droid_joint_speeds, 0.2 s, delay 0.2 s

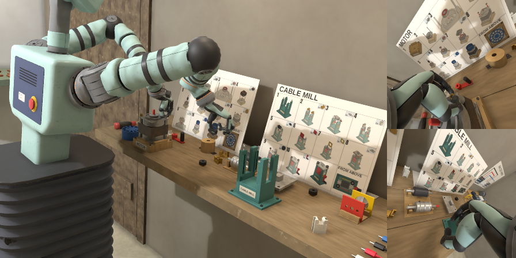R joints 115 87 -116 130 -146 98 -88, 432 -343 152, 0 0 -100, 60 -80 -1, 9, tips 14 24 91, 14 55 92, 5 36 62. L joints 118 25 -104 105 -134 93 -79, 457 -21 121, 0 0 -100, -93 -37 0, 2, tips 18 -28 90, 15 -49 92, 6 -36 54. Torso joints 253. Base. Camera -532 -1280 612, 64 70 -32, 75 -66 6

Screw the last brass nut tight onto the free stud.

[0.00, 0.00, 0.00, 0.00, 0.00, -0.01, 0.00, 0.89, 0.000, 0.000, 0.000, 0.000, 0.000, 0.000, 0.000, 0.000, 0.000, 0.00, 0.00, 0.00, -0.01, 0.00, 0.00, 0.00, 0.89, -0.015, 0.006, 0.000, -0.005, -0.017, -0.006, 0.000, 0.000, 0.024, 0.000, 0.000, 0.000, 0.00]
